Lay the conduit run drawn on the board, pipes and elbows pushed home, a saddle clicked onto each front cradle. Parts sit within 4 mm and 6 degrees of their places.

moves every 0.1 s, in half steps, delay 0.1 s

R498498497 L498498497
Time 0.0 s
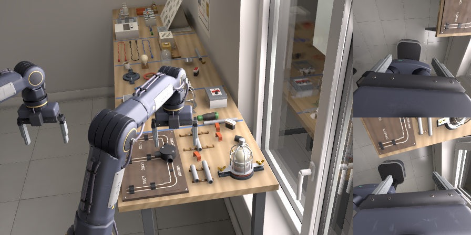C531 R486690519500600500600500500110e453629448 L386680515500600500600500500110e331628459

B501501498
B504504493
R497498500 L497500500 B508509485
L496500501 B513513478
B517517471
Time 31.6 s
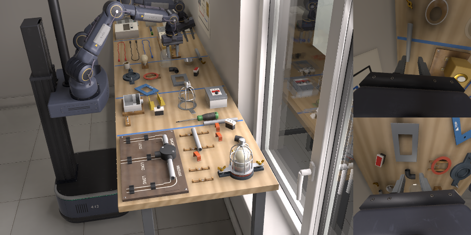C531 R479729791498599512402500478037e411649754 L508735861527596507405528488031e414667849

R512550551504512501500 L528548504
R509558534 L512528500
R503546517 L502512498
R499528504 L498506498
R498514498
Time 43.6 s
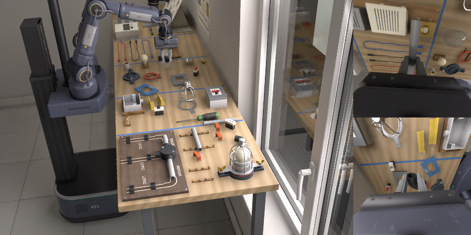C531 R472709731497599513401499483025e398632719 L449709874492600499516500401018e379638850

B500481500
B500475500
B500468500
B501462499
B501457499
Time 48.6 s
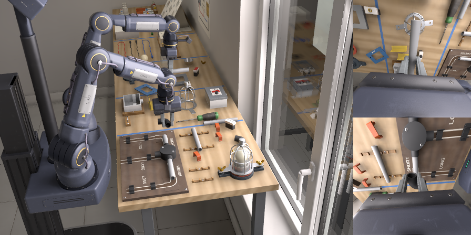C531 R473734619497599513401499484025e419635573 L477709698492600499515500401018e407638676

R474554553
R482560536502500500500
R491546517
R495530503
R498514498
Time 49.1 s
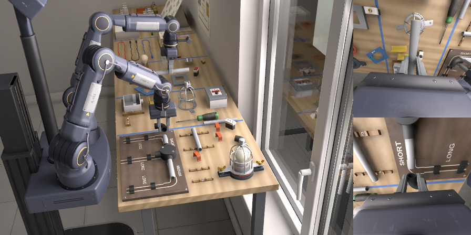C531 R469747628497599514401499485025e421640582 L477709698492600499515500401018e407638676

R498506498
hold
hold
hold
R498502498
R498506498
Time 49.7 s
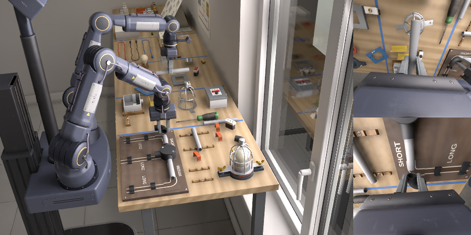C531 R469748628497599514401499485025e422641583 L477709698492600499515500401018e407638676

R498508498
R498510498
R498510498
R499510496
R497510495
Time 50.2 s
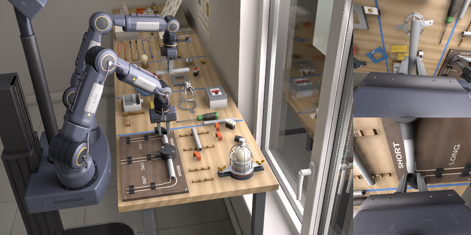C531 R469751627497599514401499484025e423642584 L477709698492600499515500401018e407638676

R497506493
R499502492
R502502488
R502500486
R500498486
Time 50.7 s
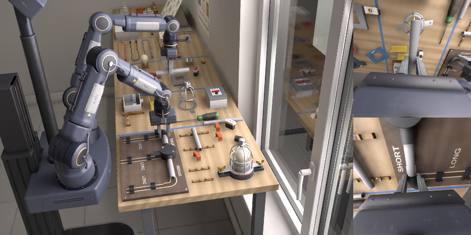C531 R469753625497599514401499485025e424642583 L477709698492600499515500401018e407638676

R498498488
R500500488
R500500486
R500498486
R500498486
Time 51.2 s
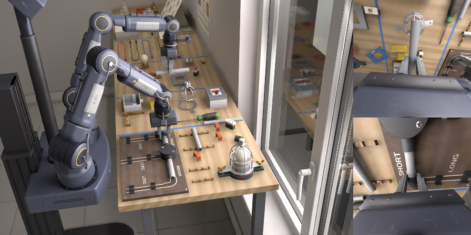C531 R469753622497599514401499484025e424641581 L477709698492600499515500401018e407638676

R500498488
hold
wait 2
R499498496500500500513
hold
hold
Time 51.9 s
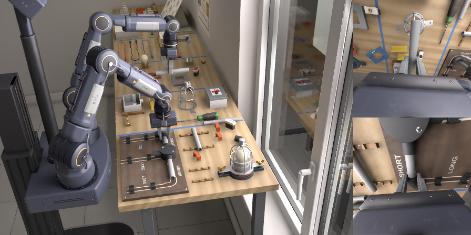C531 R469752622497599515401499484026e424641580 L477709698492600499515500401018e407638676

hold
R498498500
hold
hold
hold
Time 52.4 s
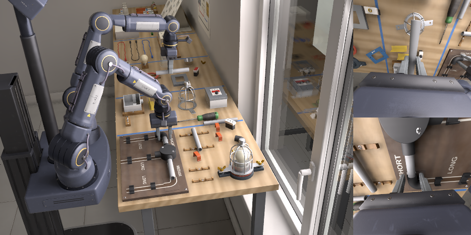C531 R469752621497599514401499484038e424641580 L477709698492600499515500401018e407638676

R501466494 L478506460
R502434486 L459516425
R501428468498500500500 L449520409
R503442454 L451522412
R510460437496500499500 L452524416
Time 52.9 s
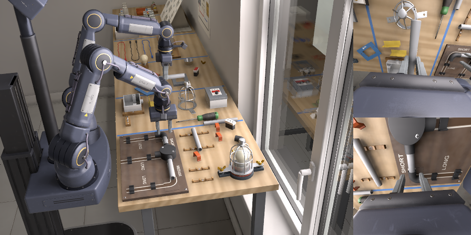C531 R470740617497599513401499484038e419635572 L469713683493600499515501401018e397633673

R512472421494500499500 L452526416
R512480409494500499500 L454528416
R513484403494500499500 L454528416
R513484401494500499500 L454528416
R515484399494500499500 L452530416
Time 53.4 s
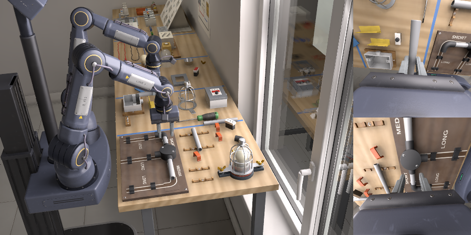C531 R474734594498600509401499484038e416630559 L456721661493600499515501401018e389630671

R513486401494500499500 L452530418
R513486401494500497500 L453528420
R513486401492500497500 L456530418
R513486401492500499500 L456532418
R515486403494500499500 L455536420
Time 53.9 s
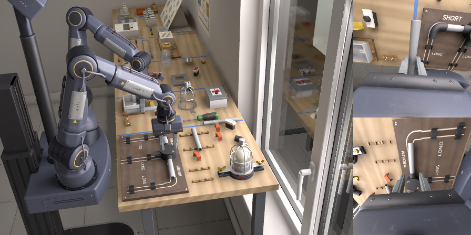C531 R477730567500600503401500484038e414628546 L444730638493600500515501401018e390629668

R514484407494500499500 L456542427
R507490440 L468554445
R501496482 L480558469
L492544489
L496526497
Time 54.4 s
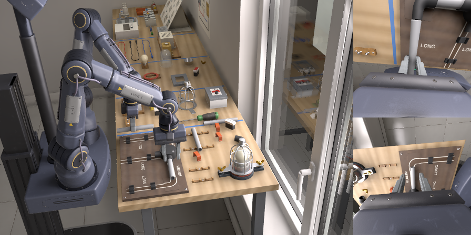C531 R480728551500600500401500484038e414628541 L435744624492600499515501401018e399630661

L498514500
L498508500
hold
hold
hold
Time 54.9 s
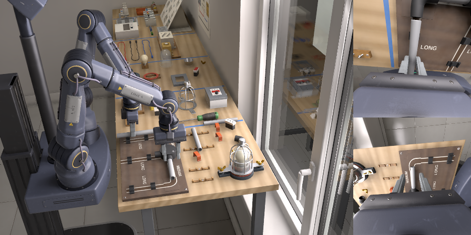C531 R480728551500600500401500484038e413628541 L435747624492600499515500401018e401630660

hold
hold
L500498502
R500500502
Re500500510 L500500502
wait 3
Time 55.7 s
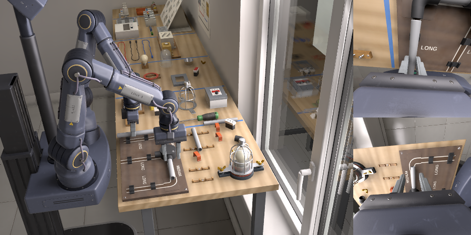C531 R480728551500600500401500484038e414628543 L436747624492600499515500401018e401630660

L498504500
L498508500
L496510499500502500500
L498510498
L498510498
L498510500
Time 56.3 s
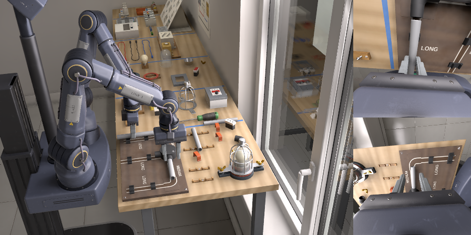C531 R480728551500600500401500484038e414628543 L435750624492600499514500401018e404631659

L500510500
L504506501
L506504501
L508502501
L510500501
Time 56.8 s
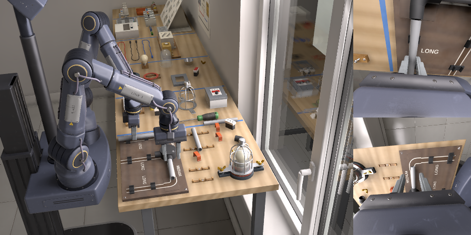C531 R480728551500600500401500484038e414628543 L437752624492600499514500401018e406632658

L510500501
L510500501
L510500501
L510498501
R498498500 L510498503
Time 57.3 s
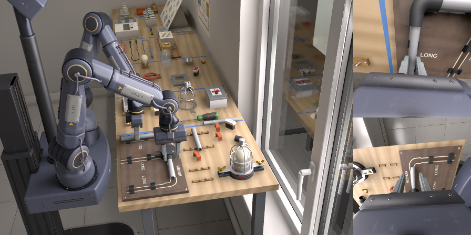C531 R480728551500600500401500484038e414628543 L440752624492600499514500401018e408633658

L508500501
L508500501
L510498501
L508498501
hold
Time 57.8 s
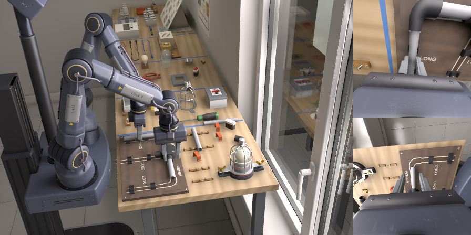C531 R480728551500600500401500484038e414628543 L443752625492600499515500401018e409633658

hold
L499496496
L495494493
L493496493
L493498495
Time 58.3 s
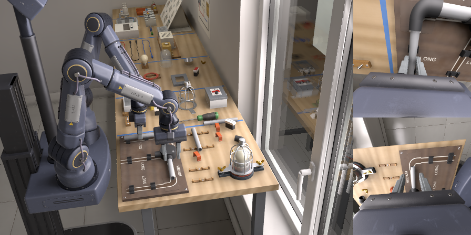C531 R480728551500600500401500484038e414628543 L442751624492600499515501401018e409633658

L494500499
L496502501498502500512
hold
hold
hold
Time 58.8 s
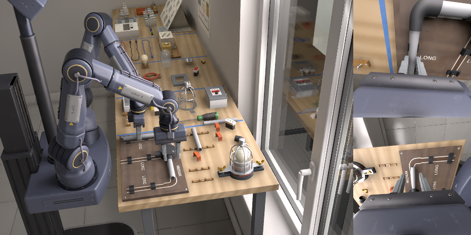C531 R480728551500600500401500484038e414628543 L441752624492600498514500401018e409633658

hold
hold
hold
hold
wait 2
R530500531501486496500 L498460502
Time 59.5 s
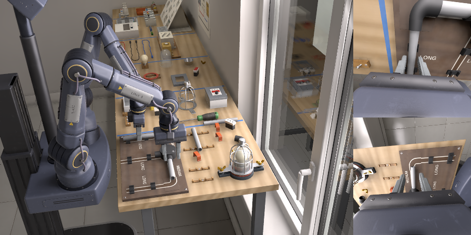C531 R480728551500600500401500484038e414628543 L441752624492600499514500401030e409633658

R563500562503472494500 L497424504
R576500576501466492500 L498414516
R574500572501466492500 L498428528
R574500572501466492500 L495438544500500498500
R576500574501466490500 L495448562501500496500
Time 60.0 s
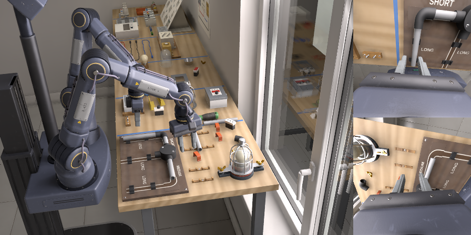C531 R499728569505600502410506456038e427634554 L441732630493600498514499401030e391629666

R576500576501466490500 L496462582503500496500
R576500574501466490500 L496474594503500496500
R576500572501466490500 L495478602501500496500
R576498572500466490500 L493480602501500494500
R574498570500466490500 L494484594
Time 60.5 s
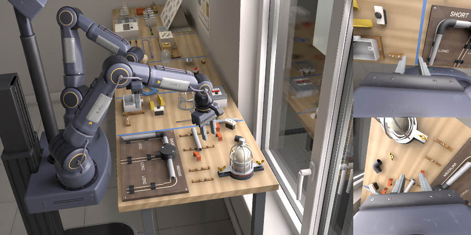C531 R520728590512599505429512430038e442646564 L440725656498600499514499401030e374630673

R576500570500466490500 L495492586503500496500
R576502570498468490500 L498512570503500496500
R571504567498468490503 L496526554
R565512562498468490500 L495522532
R555522553498472490500
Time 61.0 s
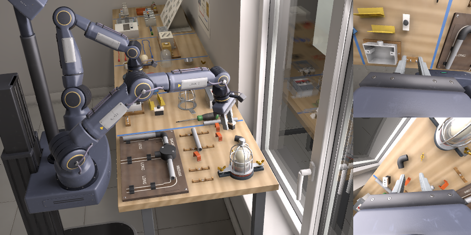C531 R541730608518598507455515412040e457668574 L440728673500600499514499401030e372630673

R538540540499482492500
R522550528
R513542518
R507526509
R502512502
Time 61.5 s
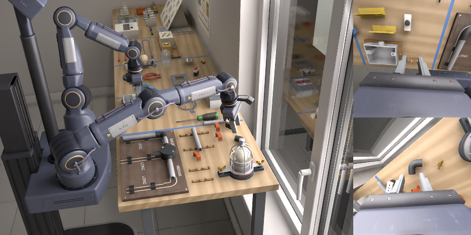C531 R547741616521597508463516408041e463686579 L440728673500600500514500401030e372630673

R498508498 L498498498
R498502498
hold
hold
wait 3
R497498495 L499498496
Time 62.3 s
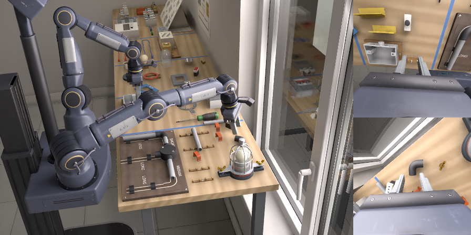C531 R548742616521597508463516408041e463686579 L440728673500600500514500401030e372630673

hold
R497496495
hold
hold
R500524502
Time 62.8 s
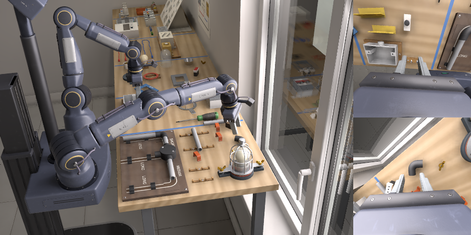C531 R547742616521597508463516408041e463685579 L440728673500600500514500401030e372630673

R503548507502502500500
R503558507
R501552504500502500500
R500536502
R500516502
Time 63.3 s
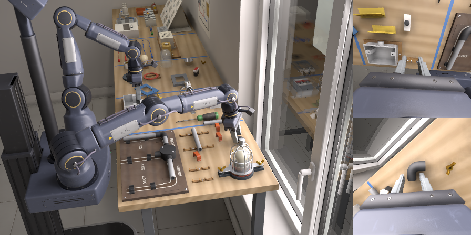C531 R549755617521597508462516409041e465694580 L440728673500600500514500401030e372630673

R498506500
R498500498502500500500
hold
R496498497500500500460
hold
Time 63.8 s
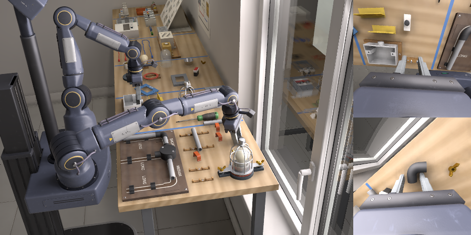C531 R549756618521597509462516409041e465696580 L440728673500600500514500401030e372630673

hold
hold
hold
hold
hold
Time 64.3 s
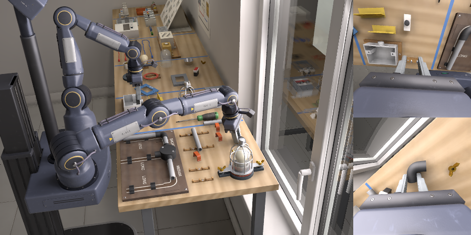C531 R549756618521597509462516409024e465695580 L440728673500600500514500401030e372630673

hold
R493458495 L544500490501500496500
R489418492 L590502483
R485404490 L608502478501500496500
R480416487 L608502478501500494500
R477422480500506502500 L607500478501500492500
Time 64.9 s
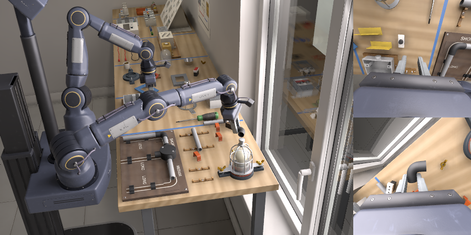C531 R546738616521597509462516409024e462682578 L462729669503600500514500401030e391631672

R476438474500512502500 L604500479501500492500
R467462461500520502500 L602500481501500494500
R455480447500526502500 L596500482501500494500
R441492435500528502500 L594500482501500494500
R428496425500530502500 L598500482501500494500
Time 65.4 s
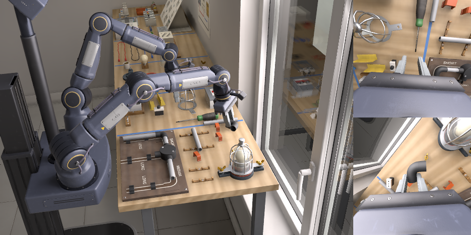C531 R534729603521598504442516420024e452659572 L492729663508600501514500401030e413637668

R421500419499532504500e437420472 L600502481501500494500
R419500419499532504500 L604502479501500494500
R419500419499532504500 L606502480501500492500
R419500417498532502500 L606502482501500492500
R421500421498532502500 L595506484503500494500
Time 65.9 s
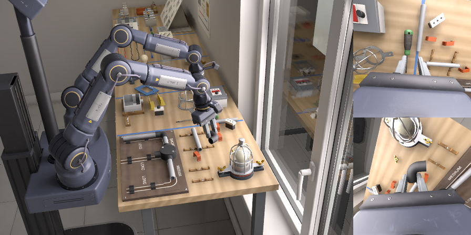C531 R515729583520598499422515439024e434640563 L518730658513599501514500401030e435651661

R423500422498532502500 L583516486503498494500
R419502417498532502500 L565532487501500494500
R412504412498534500500 L548550493
R419512417498534500500 L525550496
R432522429498532500500 L509534497
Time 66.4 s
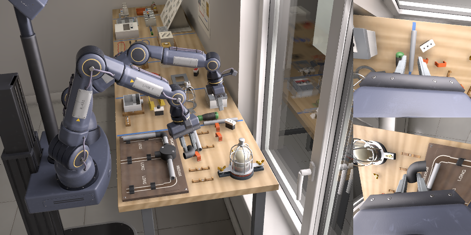C531 R493730561519598492407515466024e417630553 L534740656515599502514500401030e448668656

R439534438498530498500 L502520500
R445544447498528498500 L498510502
R459558462498520500500
R475570476
R489554490
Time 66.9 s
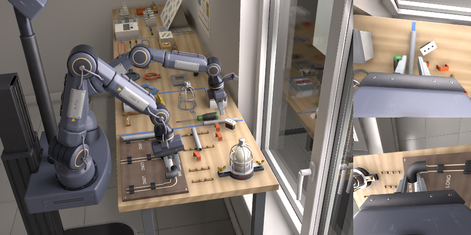C531 R481745548518598487402516485024e417630554 L535743656516599502514500401030e449669656

R495522495
R496502499
hold
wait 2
R500498500
R500498502
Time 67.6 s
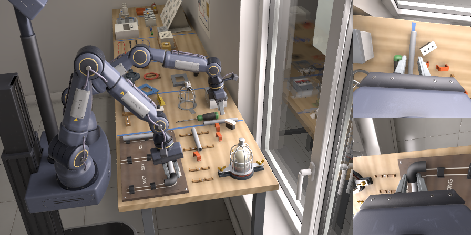C531 R481748548518598487402516485024e419631555 L535743656516599502514500401030e449669656

R499500504 L498500502
hold
hold
hold
L496522497
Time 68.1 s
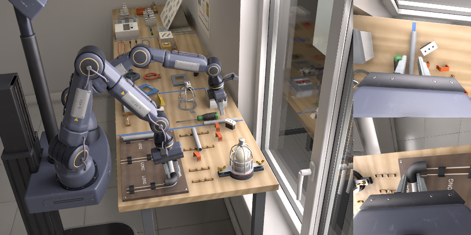C531 R481748548518598487402516485024e420631555 L535743656516599502514500401030e449669656

L496546497
L496556499500498500500
L496554499
L496538499
L498516500
